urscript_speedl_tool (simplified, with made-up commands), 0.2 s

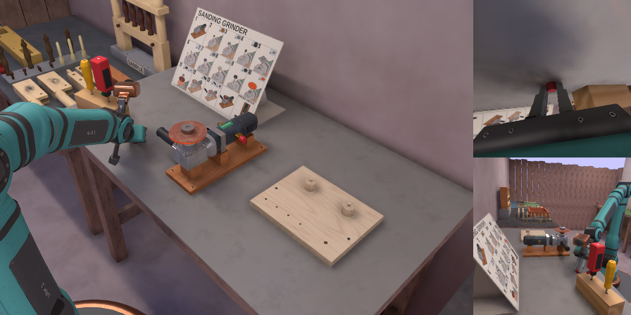R -318 794 1077, 4 71 71, -100 0 5, 19. Base. Camera 810, 0 63 78, 100 0 0

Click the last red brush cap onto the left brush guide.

speedl(in_tool([-0.027, -0.003, -0.022, 0.00, 0.05, 0.00]), a=5)
rq_move(232)
set_base([0.000, 0.000, 0.00])
